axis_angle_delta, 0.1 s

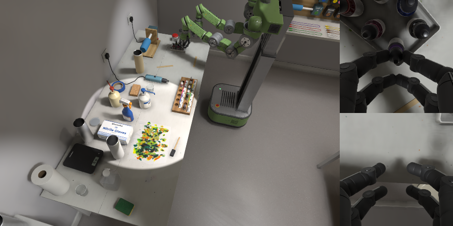R 509 -208 90, 2 1 -100, 99 10 3, 28, tips 19 -22 147, 18 22 147, -18 22 147, -18 -22 147. L 590 -38 63, 0 0 -100, -70 -71 0, 11, tips 18 13 146, 18 -15 146, -18 -6 142, -18 5 143. Base. Camera 312 1610 1328, 14 -56 -82, -97 -25 1

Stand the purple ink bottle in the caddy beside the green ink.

right position: 0.0 0.0 0.0; gripper: 2.8; thumb: 0.0 0.0 0.0; index: 0.0 0.1 -0.1; middle: 0.0 0.0 0.0; ring: 0.0 0.0 0.0
left position: 0.0 0.0 0.0; gripper: 0.0; thumb: 0.0 -1.4 -0.6; index: 0.0 2.0 -0.9; middle: 0.0 1.2 -0.5; ring: 0.0 -1.2 -0.6
base: 0.0 0.0 0.0
